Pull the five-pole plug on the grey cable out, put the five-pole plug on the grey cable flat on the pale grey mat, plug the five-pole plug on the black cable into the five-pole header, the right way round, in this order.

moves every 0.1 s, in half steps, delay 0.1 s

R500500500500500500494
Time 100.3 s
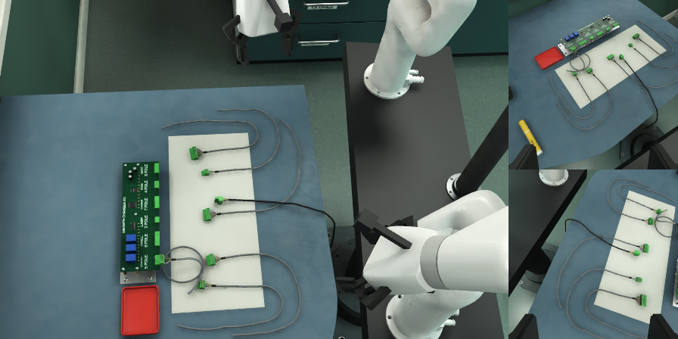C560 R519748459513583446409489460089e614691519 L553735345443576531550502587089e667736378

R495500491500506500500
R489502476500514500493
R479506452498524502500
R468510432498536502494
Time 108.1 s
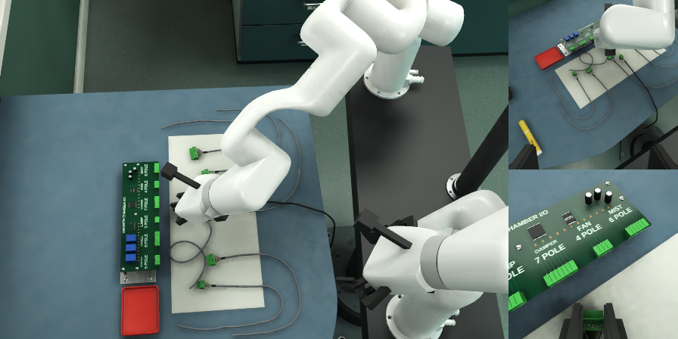C560 R476805404449581528547499588018e573724463 L553735345443576531550502587089e667736378

R502500500498498500500
hold
hold
hold
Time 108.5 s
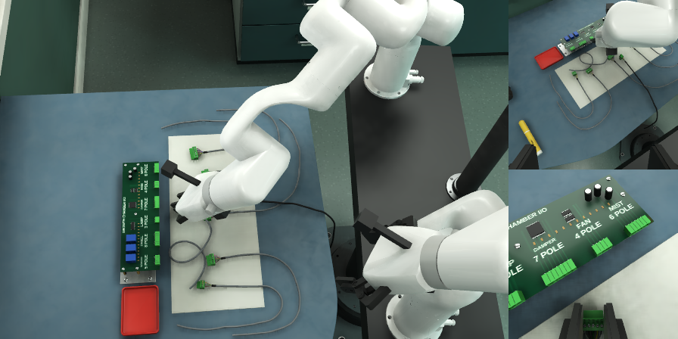C560 R476806404449582526546500589018e574722465 L553735345443576531550502587089e667736378

R500500498500500500516
hold
R500500500
hold
hold
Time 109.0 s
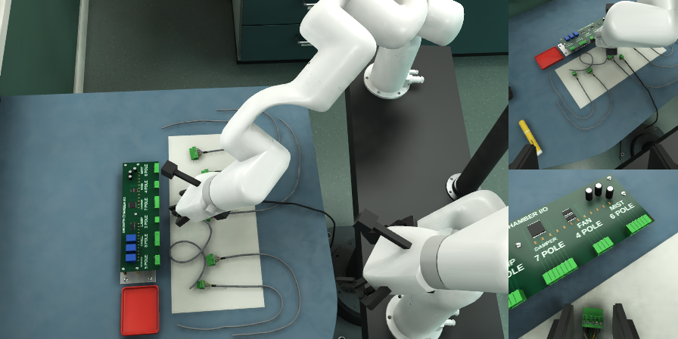C560 R476806404449582526546500589035e574722464 L553735345443576531550502587089e667736378

hold
R500482500
R502464500
R510446500502490502500
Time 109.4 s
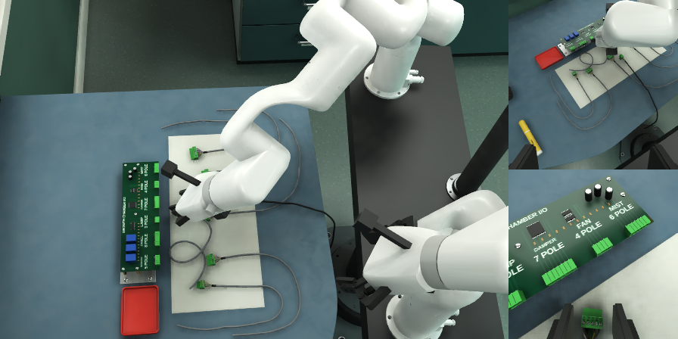C560 R476805405449582527546500589035e574722465 L553735345443576531550502587089e667736378

R524452502505478505500
R540468504509468507500
R550488505509464509500
R558504507511464510500
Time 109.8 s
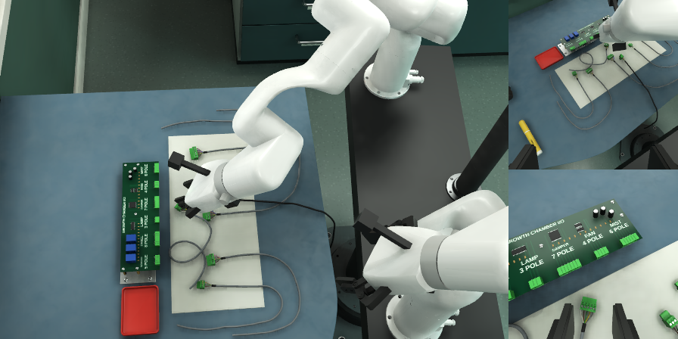C560 R481795405442579521533499594035e579713470 L553735345443576531550502587089e667736378

R560502507511464510500
R560502507509462507500
R555504508509466507500
R545506507507476505500
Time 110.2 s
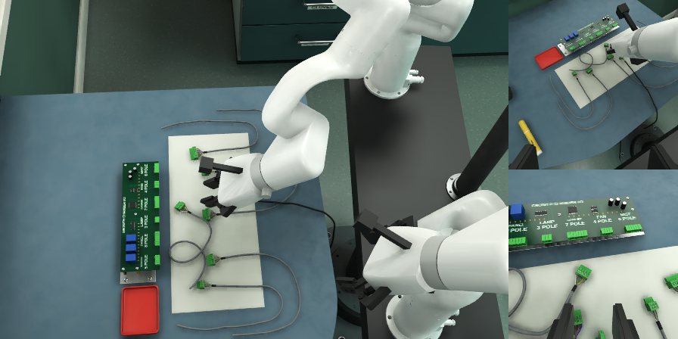C560 R493795406433574509506493600035e587704477 L553735345443576531550501587089e667736378

R536504499504486503500
R516500502
hold
hold
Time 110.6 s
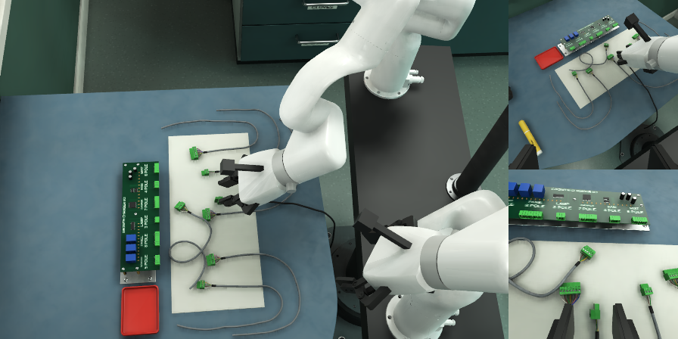C560 R501796407430571503494490599035e591701481 L553735345443576531550502587089e667736378

hold
R491504503500500500496
R483510508
R478522511
R482528509
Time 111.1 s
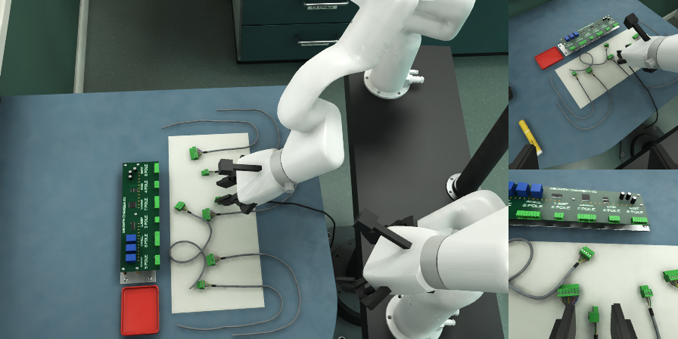C560 R499797407430571504494489599031e590701481 L553735345443576531550502587089e667736378

R490526511
R494518515
R500510514498504500500
R502504512496508499500
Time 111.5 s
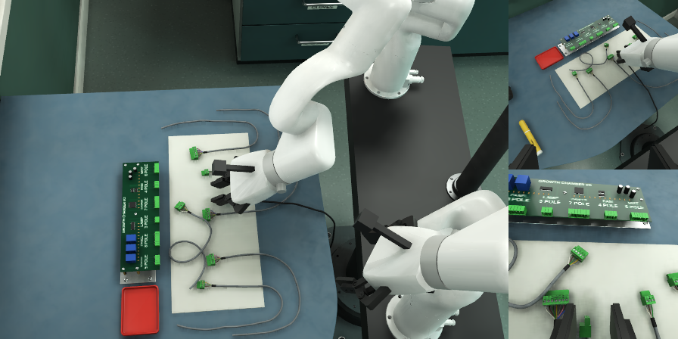C560 R496802410430571504495489599031e588703479 L553735345443576531550502587089e667736378

R502500514496510499500
R500502514496510499500
R500504512498510500500
R500504512498512500500
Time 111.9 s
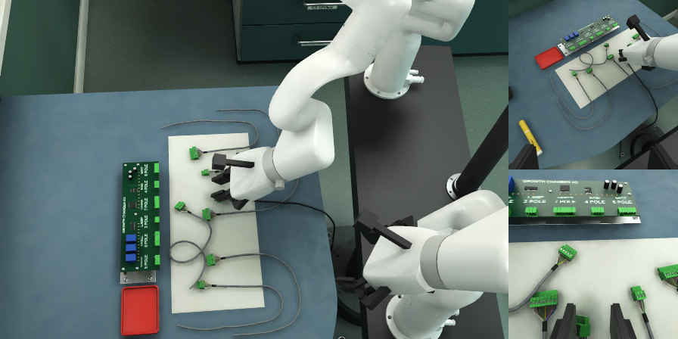C560 R497802413431572506501492600031e589702480 L553735345443576531550502587089e667736378

R500504512496512499500
R501504508496510499500
R501504504
hold
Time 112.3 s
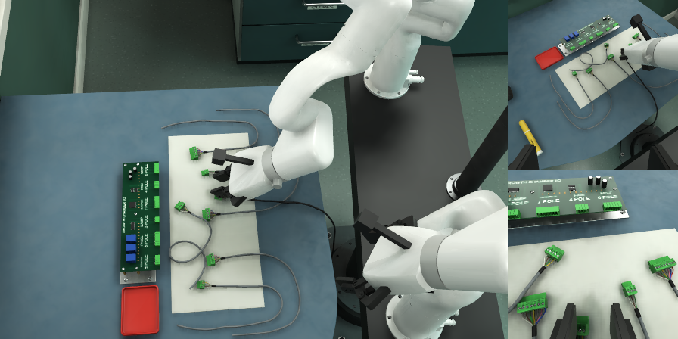C560 R497803415431572510509495599031e589702480 L553735345443576531550502587089e667736378

hold
R500500500
hold
hold
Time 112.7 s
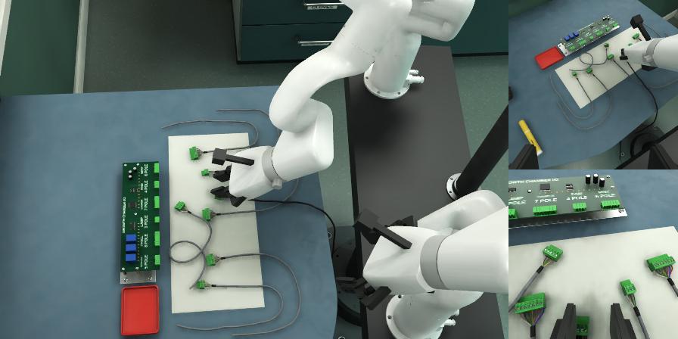C560 R497803415432572510510495599031e589703480 L553735345443576531550502587089e667736378

hold
hold
R504496488496506501500
R507496479491512503496
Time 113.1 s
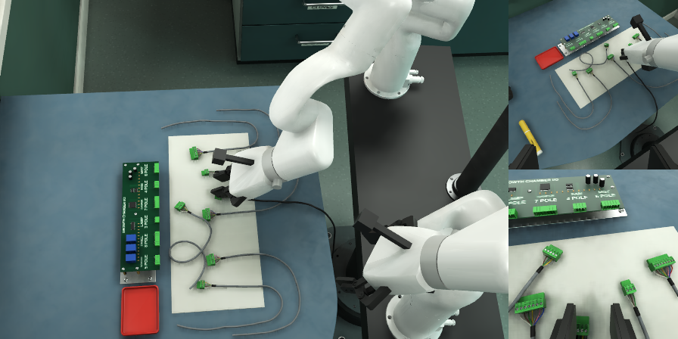C560 R497803415432572511510495599031e589702480 L553735345443576531550502587089e667736378

R509506481
R503518494498504500500
R498516500
hold
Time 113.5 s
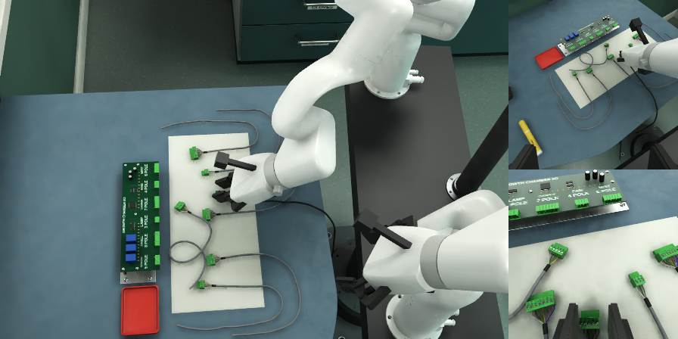C560 R498805412432572512516499599027e589704477 L553735345443576531550502587089e667736378

hold
R500498500500498500495
hold
R500500502500500500500
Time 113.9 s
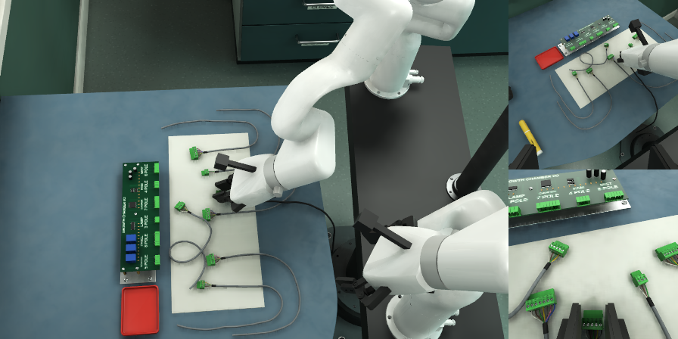C560 R498805412431572511515499599022e589704477 L553735345443576531550502587089e667736378

R500504500
R500506500500500500479
R500506500
hold
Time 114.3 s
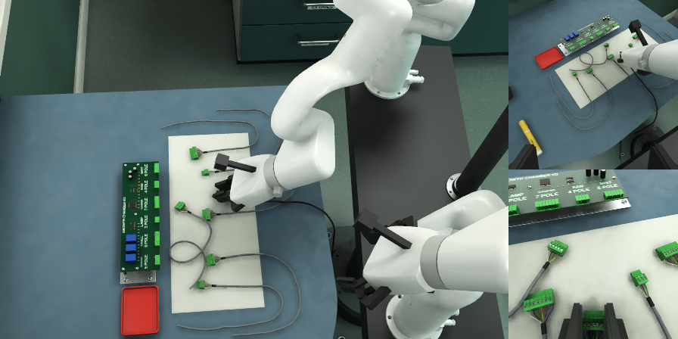C560 R498806412431572511515499599019e589704477 L553735345443576531550502587089e667736378

hold
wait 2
R500488500
R500468498
R495442491498496500500
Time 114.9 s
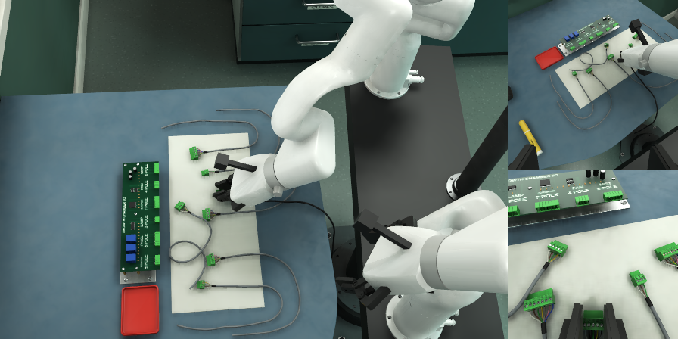C560 R498804412431572511515499599018e589704477 L553735345443576531550502587089e667736378

R491436480498492500500
R478458456498488500500
R470490433498486500500
R463508422498486500500
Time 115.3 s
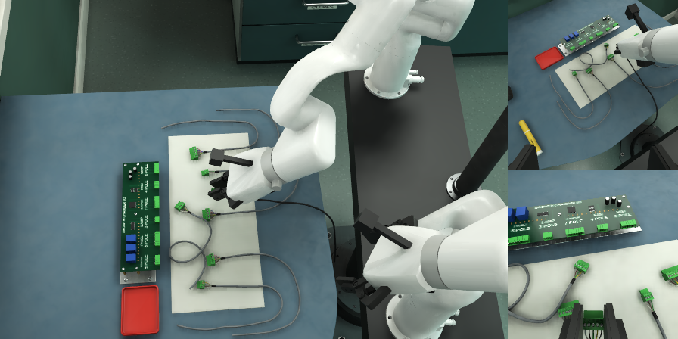C560 R495794405431572505508500600018e589702480 L553735345443576531550502587089e667736378

R462510419498484502500
R460508417498484502500
R464512418496484499500
R462510419496484501500
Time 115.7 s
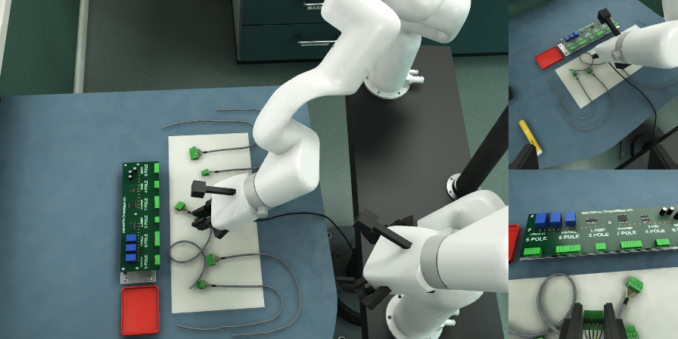C560 R487796388431572498497501600018e583711471 L553735345443576531550502587089e667736378

R461510423496486501500
R457512433
R453506448
R458504471
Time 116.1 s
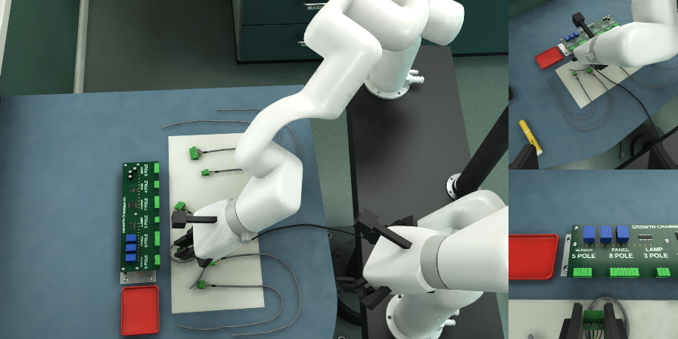C560 R478798373432572491490502599018e575723463 L553735345443576531550502587089e667736378

R469502489
R481500495
R486498498
hold
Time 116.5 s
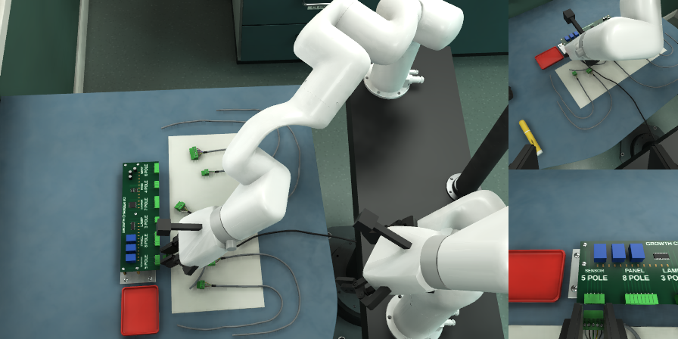C560 R472798370431572491490503599018e570730461 L553735345443576531550502587089e667736378

hold
hold
hold
R498502500
R496504499502498498500
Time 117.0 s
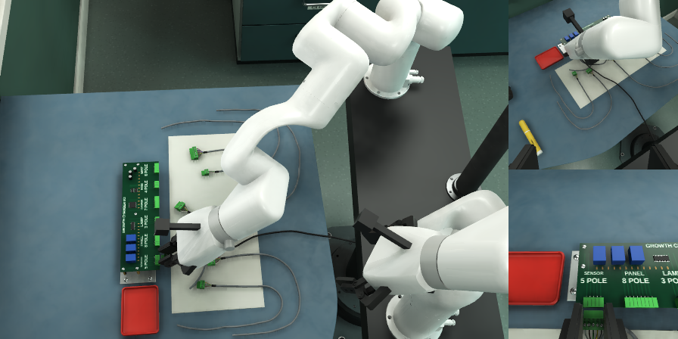C560 R471798370431572491490503599018e570731461 L553735345443576531550502587089e667736378

R494504499
R494500501500500500500
R491500503
R487500506500502502500
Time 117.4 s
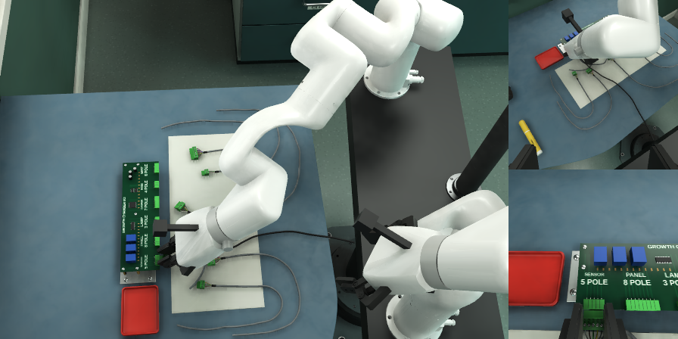C560 R471799370432573491489502599018e569732460 L553735345443576531550502587089e667736378

R485502508
R485504508
R484506510502502500500
R484508510
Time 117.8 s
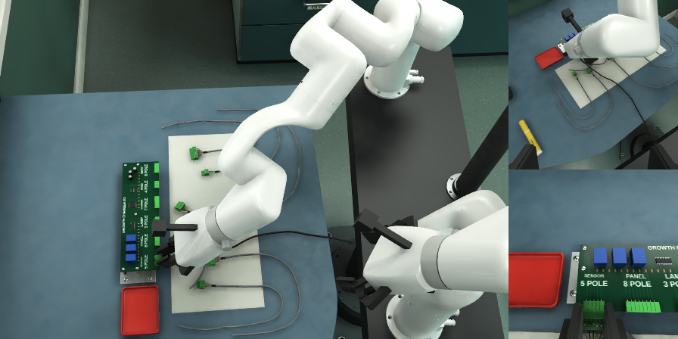C560 R470799370432573491489503599018e569732461 L554735345443576531550502587089e667736378

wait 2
R480502511
R478496513501502504500
R478494513
hold
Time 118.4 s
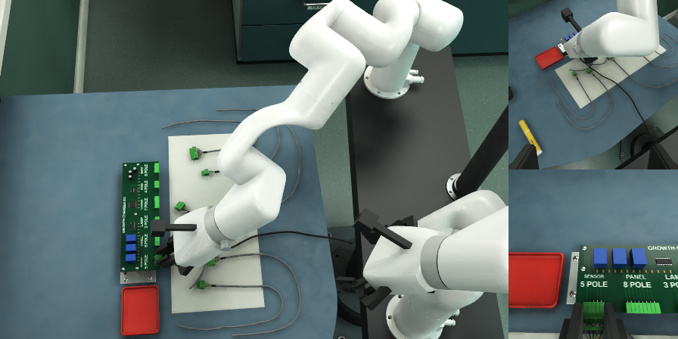C560 R470799370432573491489502599018e569732461 L554735345443576531550502587089e667736378

hold
hold
R480504513
R480512513502504502500
R473516516
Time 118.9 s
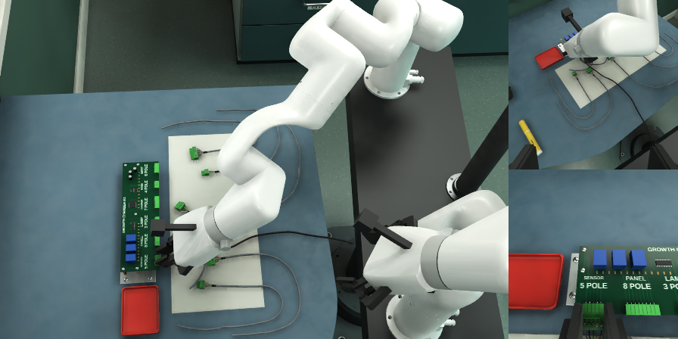C560 R470799370432573491489502599018e569732461 L554735345443576531550502587089e667736378

R469518518
R469520520504504503500
hold
hold
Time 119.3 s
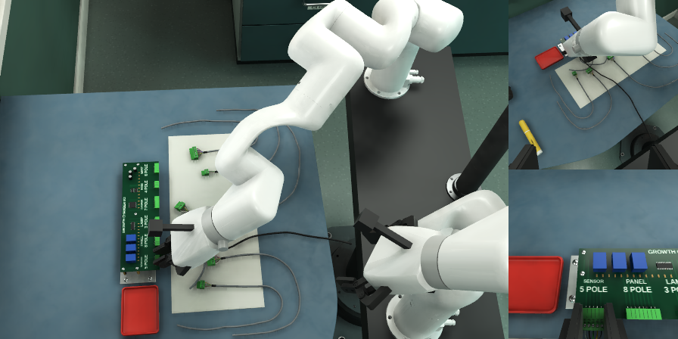C560 R469799370432573491490502599018e568733460 L554735345443576531550502587089e667736378

R486510510502502500500
R498504502500500500500
R504502499
R509504497500500500500
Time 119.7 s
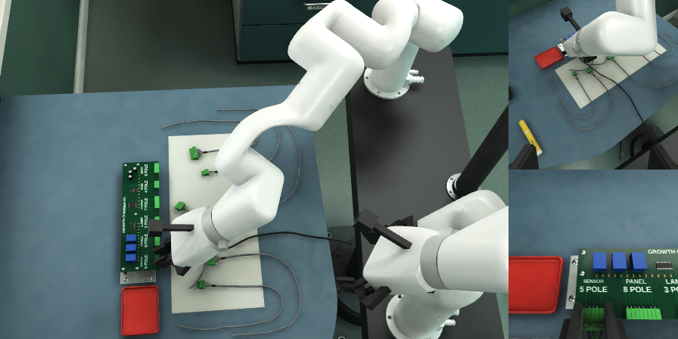C560 R469799370432573491490502599018e568733460 L553735345443576531550502587089e667736378

R509504495
hold
hold
R504502499500500498516
R502498500
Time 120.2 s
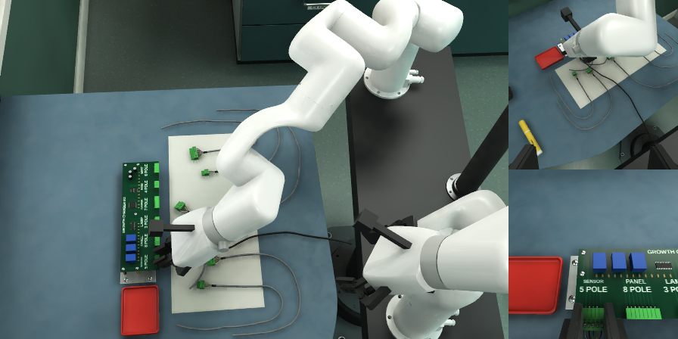C560 R469799370432572492490502599018e568733460 L553735345443576531550502587089e667736378

R504484501
R507464505500500500521
R528442504
R548430503500500500528
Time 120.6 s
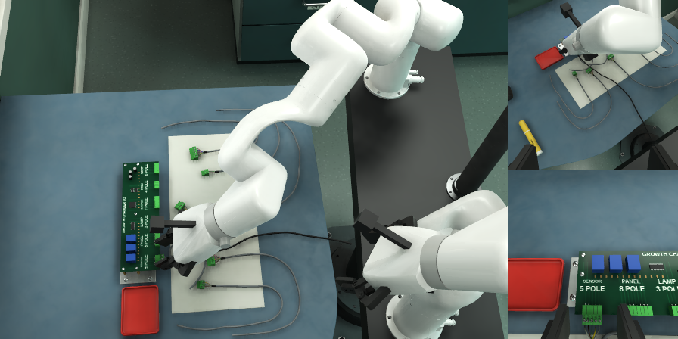C560 R470794371432573492490502599050e569731461 L553735345443576531550502587089e667736378

R560424505
R559430509500500500529
R549448509
R536464505
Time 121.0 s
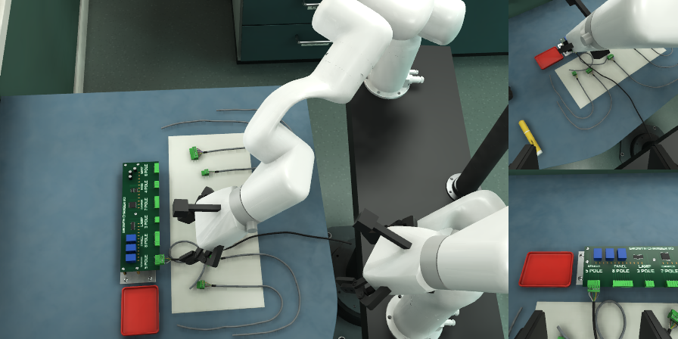C560 R483779372432572491489503599086e577718466 L553735345443576531550502587089e667736378

R518484505
hold
hold
hold
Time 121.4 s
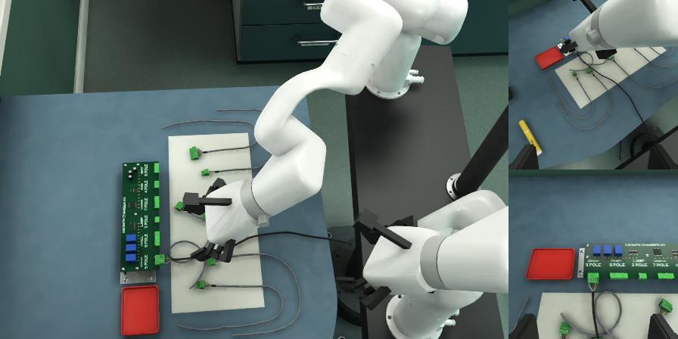C560 R486776373432573491490502599089e580714468 L553735345443576531550502587089e667736378

hold
hold
hold
hold
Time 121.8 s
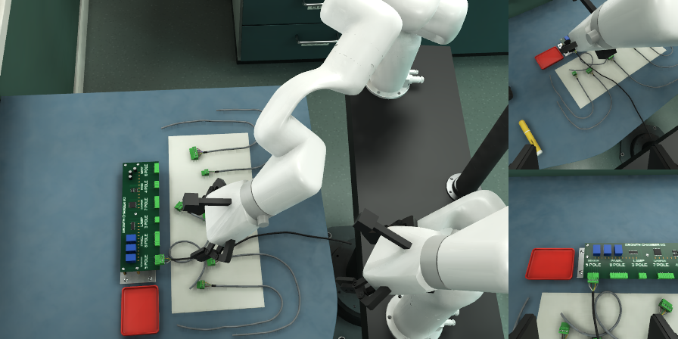C560 R486776373432573491490502599089e580715468 L553735345443576531550502587089e667736378

hold
hold
hold
hold
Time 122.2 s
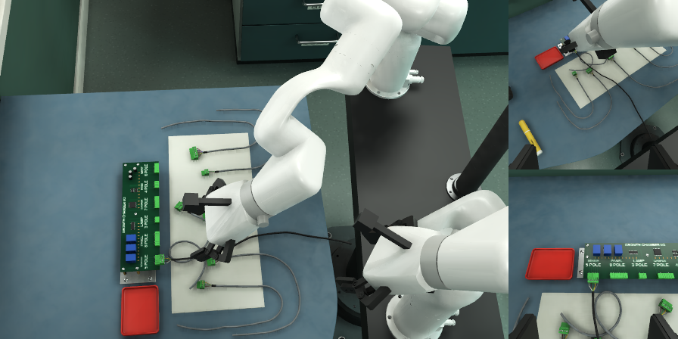C560 R486776373432573491490502599089e580715468 L553735345443576531550502587089e667736378

done
